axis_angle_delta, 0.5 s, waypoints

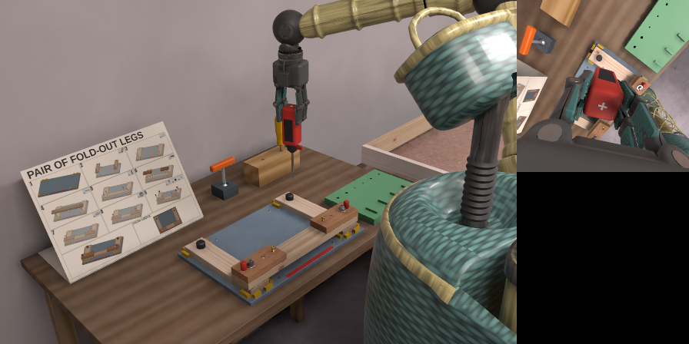R 749 -133 307, 1 0 -100, -87 -49 -1, 42. Camera -418 644 862, 77 -44 -46, -52 -85 -5

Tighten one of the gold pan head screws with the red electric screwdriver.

position: -12.3 2.1 0.0; rotation: 0.01 0.07 1.00 9.7; gripper: 3.2
